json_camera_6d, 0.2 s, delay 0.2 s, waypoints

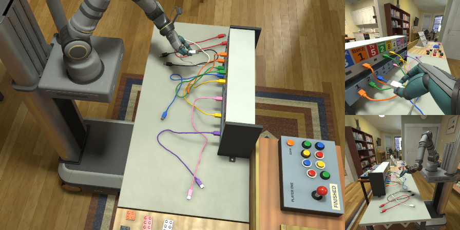R 72 -262 1440, 70 35 62, 3 86 -52, 3, tips 14 29 104, 13 52 105, 6 38 52. Base. Camera 1262, 0 -52 -86
{"arm": {"position": [0.072, -0.262, 1.440], "rotation": [0.710, -0.379, -0.593, 0.026, 0.856, -0.516], "gripper": 0.003, "thumb": [0.014, 0.029, 0.104], "index": [0.013, 0.052, 0.105], "middle": [0.006, 0.038, 0.052]}, "base": [0.000, 0.000, 0.000]}

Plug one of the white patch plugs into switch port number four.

{"arm": {"position": [0.117, -0.171, 1.439], "rotation": [0.712, -0.337, -0.616, -0.043, 0.855, -0.517], "gripper": 0.000, "thumb": [0.014, 0.038, 0.101], "index": [0.015, 0.042, 0.102], "middle": [0.005, 0.038, 0.052]}, "base": [0.000, 0.000, 0.000]}
